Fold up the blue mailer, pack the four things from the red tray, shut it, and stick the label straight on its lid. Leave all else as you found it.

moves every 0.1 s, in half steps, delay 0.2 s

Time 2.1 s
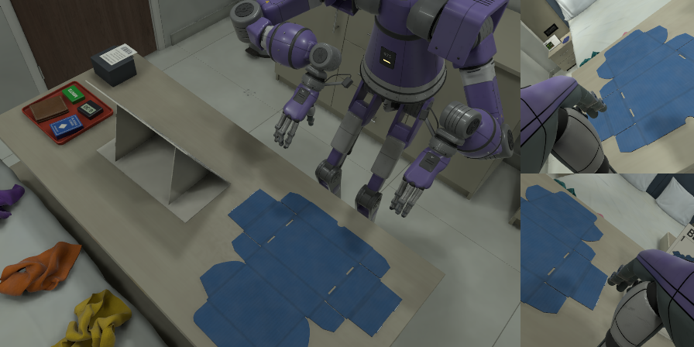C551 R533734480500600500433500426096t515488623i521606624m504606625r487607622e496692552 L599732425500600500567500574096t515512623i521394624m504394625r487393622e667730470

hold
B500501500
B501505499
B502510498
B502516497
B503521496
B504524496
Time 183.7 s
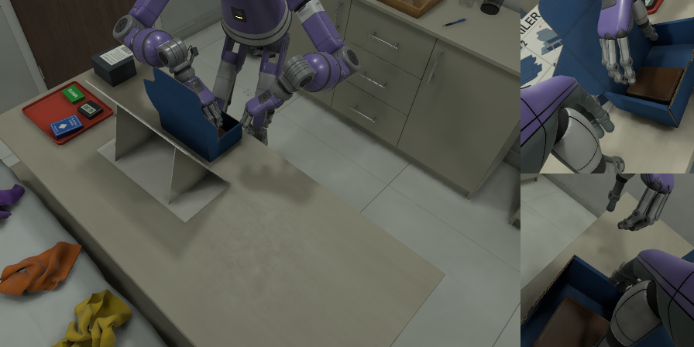C551 R461756521500600500575500434096t515489623i521604624m504605625r488606622e395728589 L505748500500600500597500523032t515477624i521430625m504429625r487429622e572731554

R419486575i500495500m500494500r500496499
R419494575m500496500r500496500
R419498573
R419498575t500499500i500497500r500497500
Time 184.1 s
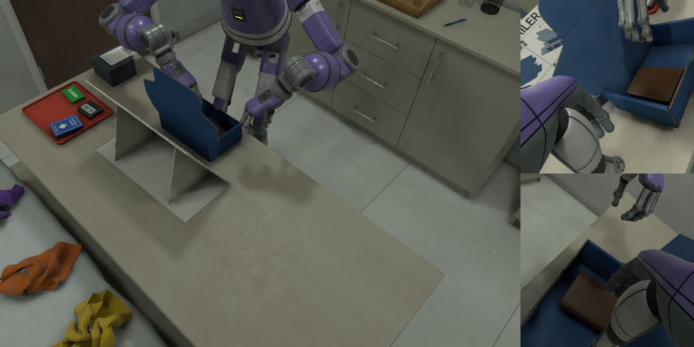C551 R443752536500600499575499434083t515497625i521594625m504595625r488597622e380726606 L505748500500600499597500523032t515477624i521430625m504429625r487429622e572731554

R417498573t500514502i500490501m500494500
R412500565500502502500t500502499i500501500m500499500
R405502554500504502500t500498498m500501500
R399502535498506504500t500494498
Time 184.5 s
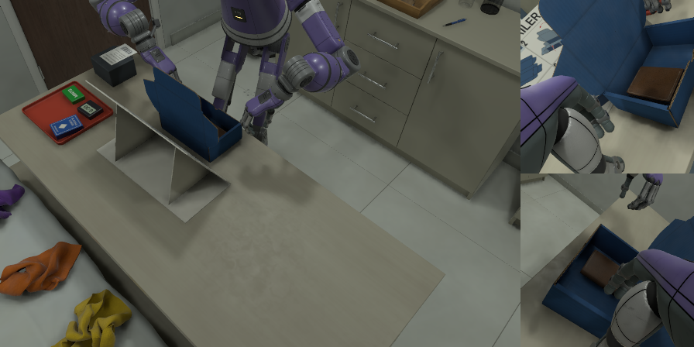C551 R423752553499600499575500433073t515503626i521590626m504591625r488594622e369720627 L505748500500600499597501523032t515477624i521430625m504429625r487429622e572731554

R394502516497508506500t500501500i500499500m500499500
R394504496495510508500t500502500i500501500m500501500
R395508482495512509500i500501500e493476523
R398510473495512508500i500501500m500501500e495486506
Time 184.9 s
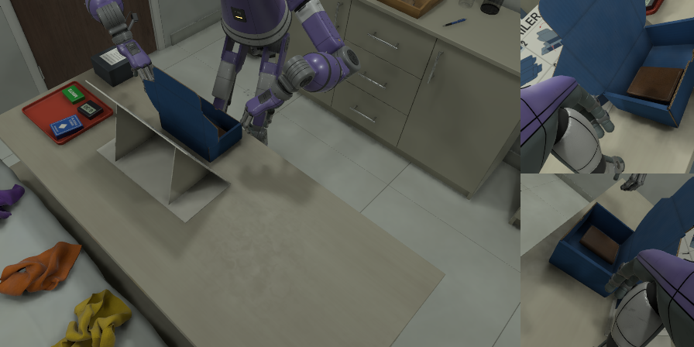C551 R403752555496600496571500430077t515501625i521592625m504592625r488594622e365712642 L505748500500600499597500523032t515477624i521430625m504429625r487429622e572731554

R400512463495510508500
R402518455493508507500
R405520449495508508500
R408522445495508506500
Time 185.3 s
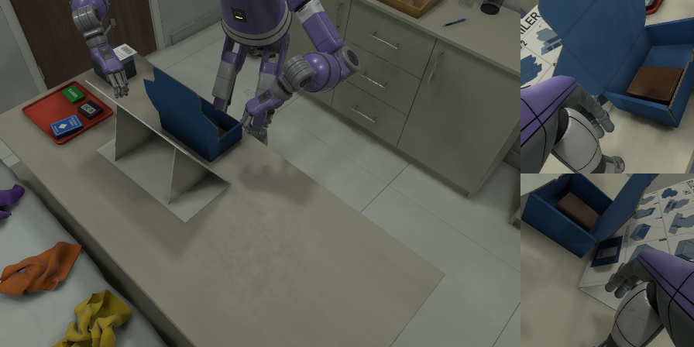C551 R382755547491599492566500425078t515501625i521593625m504593625r488594622e364711640 L505748500500600499597500523032t515477624i521430625m504429625r487429622e572731554

R412522444495508506500
R412522442495508506500
R412522442495508508500
R410522440495508508500
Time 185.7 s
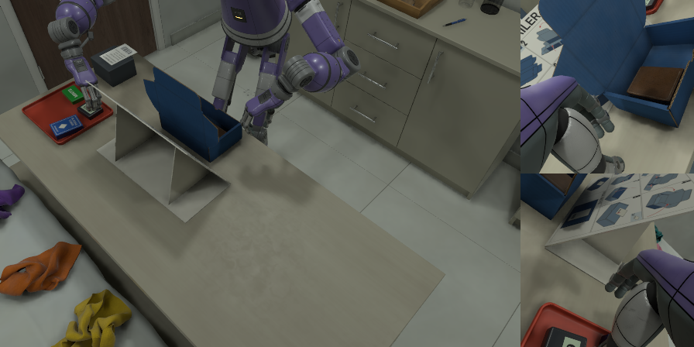C551 R362760536488599490561500421078t515501625i521593625m504593625r488594622e367716629 L505748500500600499597500523032t515477624i521430625m504429625r487429622e572731554

R416522444495506508500
R449514466
hold
R498498498500502502500
